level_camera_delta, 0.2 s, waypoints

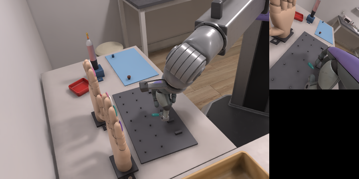R 22 479 496, -8 99 -14, -22 12 97, 16, tips 17 23 105, 17 72 105, 7 36 86, -8 31 78, -18 32 70. Base. Camera 1312, -7 61 79, 99 11 0

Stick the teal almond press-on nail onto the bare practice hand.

R503504510501517509490t500506500i501494499m500500500r500500499l500500501 B500500500
